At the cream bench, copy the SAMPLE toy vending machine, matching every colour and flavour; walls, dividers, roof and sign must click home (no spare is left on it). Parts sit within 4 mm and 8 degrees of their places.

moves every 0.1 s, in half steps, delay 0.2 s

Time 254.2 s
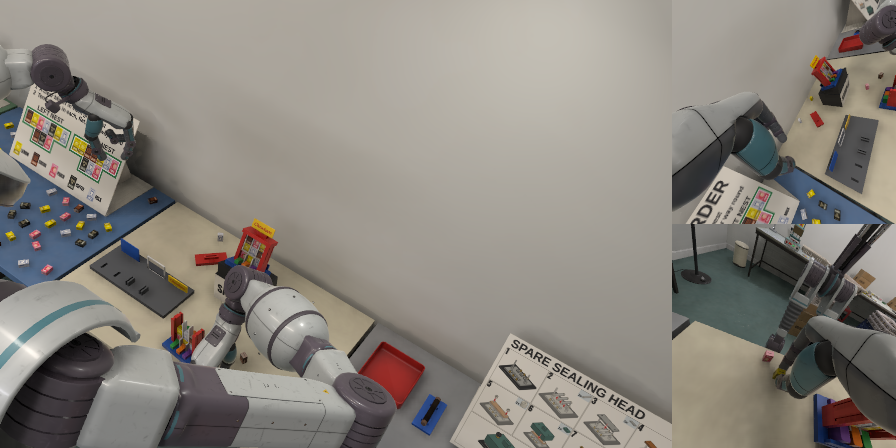C541 R483809452503599491435495424000t521542653i524570655m509555582e549727390 L403736563500600500405500469016t522468653i523416655m509446593e276682507

R494470509
R486444519
R482422527e506470527
R479400533e506460534
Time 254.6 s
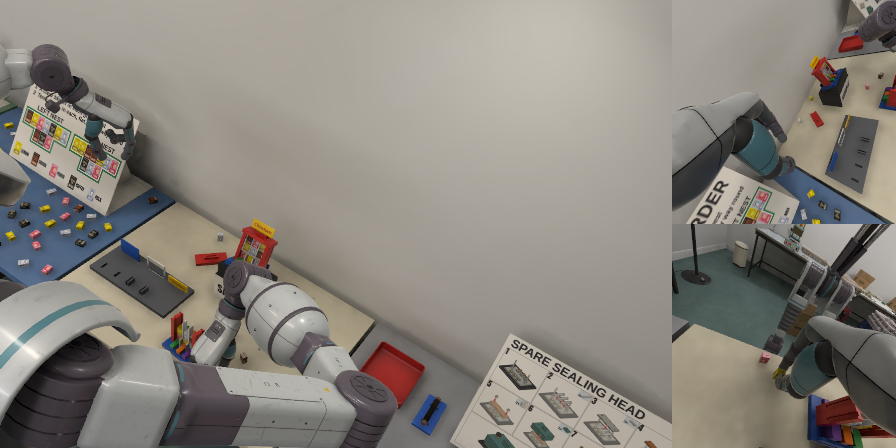C541 R482803454503600491435495424000t521542653i524570655m509555581e550725391 L403736563500600500405500469016t522468653i523416655m509446593e276682507

R474392537498502501500e504460538
R472400541
R470418545498502501500
R465454555500502500500
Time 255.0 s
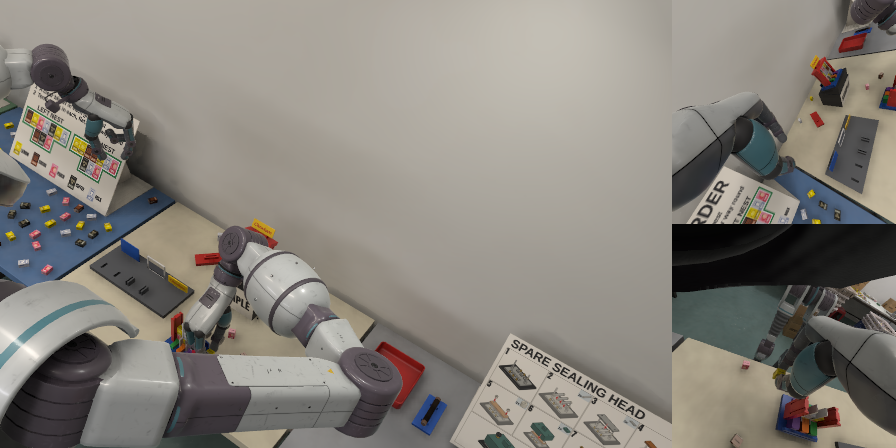C541 R477781461503600491435495425000t521542653i524570655m509555581e550717399 L403736563500600500405500469016t522468653i523416655m509446593e276682507

R462492562500502500500
R464524558e469514557
R471538546500502500500e473516545
R481534530
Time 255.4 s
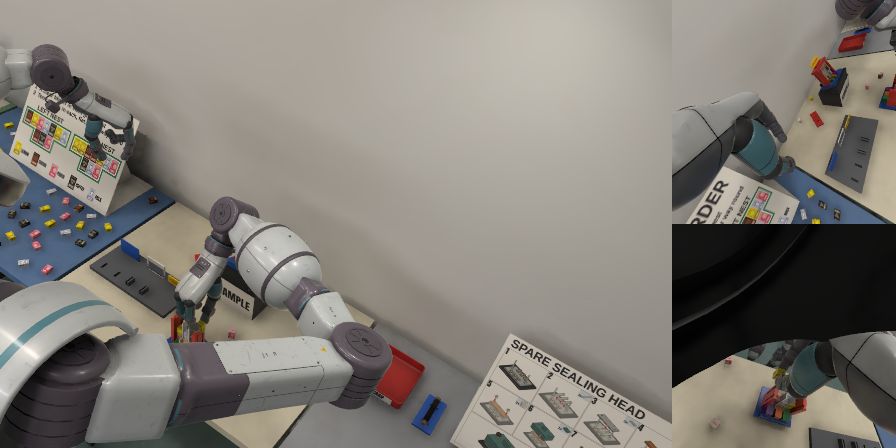C541 R469777473503599490434495425000t521542653i524570655m509555581e545717412 L403737563500600500405500469016t522468653i523416655m509446593e276682507

R490524514
R498512504
hold
hold
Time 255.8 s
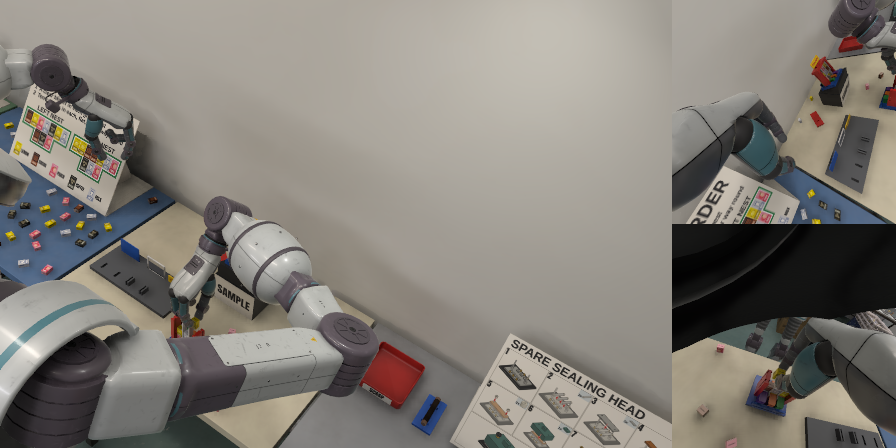C541 R467783477503599490433495426000t521542653i524570655m509555581e542720416 L403736563500600500405500469016t522468653i523416655m509446593e276682507

hold
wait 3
R500500500500502500500
R498502501500504500500
R498504501500504500500
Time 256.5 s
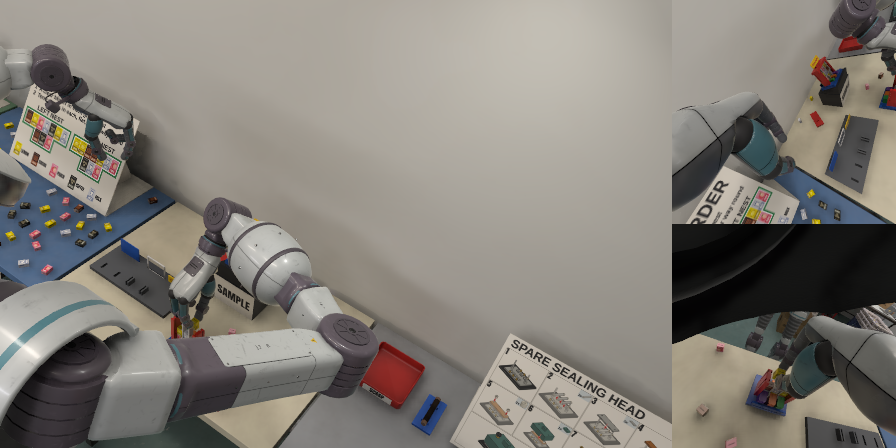C541 R467783477503600491433495426000t521542653i524570655m509555581e542720416 L403736563500600500405500469016t522468653i523416655m509446593e276682507

R498508501500506500500
R500512500
R499516498
R500524500
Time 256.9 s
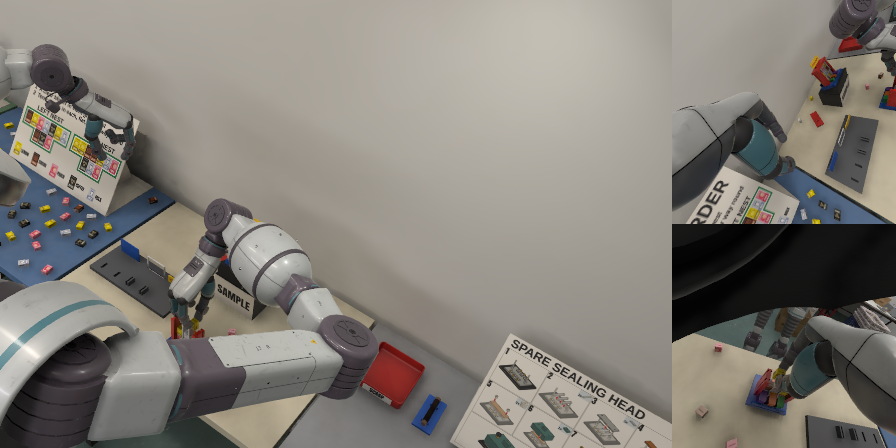C541 R466784477503599490430495428000t521542653i524570655m509555581e542721415 L403736563500600500405500469016t522468653i523416655m509446593e276682507

R500530500
R500530500
R500524500
R500516500
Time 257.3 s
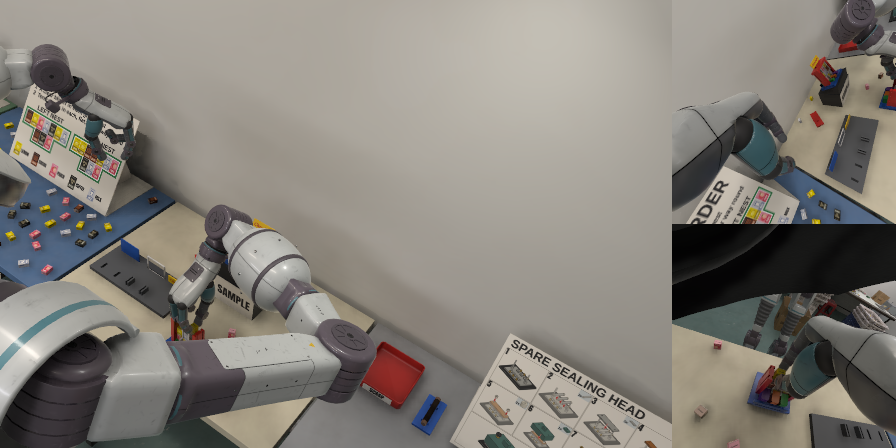C541 R466789477503599490430495428000t521542653i524570655m509555581e541724414 L403736563500600500405500469016t522468653i523416655m509446593e276682507

R500510500
hold
hold
hold
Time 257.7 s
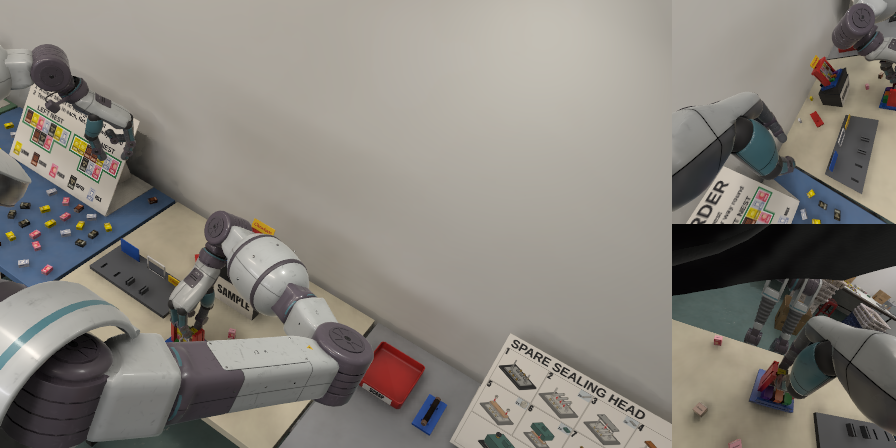C541 R466793477503599490430495428000t521542653i524570655m509555581e540725414 L403736563500600500405500469016t522468653i523416655m509446593e276682507

Rt500503499i500497499
Rt499500500i500499500
Rt500499500i500501500
hold
Rt501499500i500501500
Ri500501500
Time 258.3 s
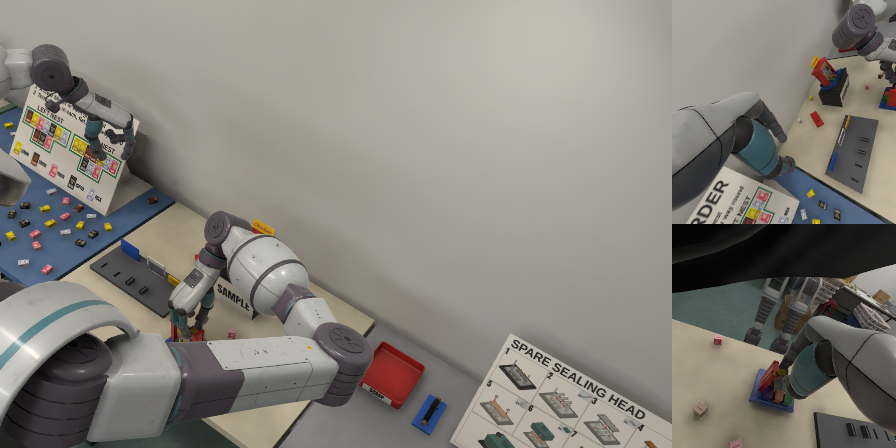C541 R466793477503600490430495428002t521541653i524572655m509555581e540725414 L403736563500600500405500469016t522468653i523416655m509446593e276682507

Rt500495500i499506500m500500501
Rt500492500i499510500m500499505
Rt500490500i499512500m500499506
Ri499508500m500500505
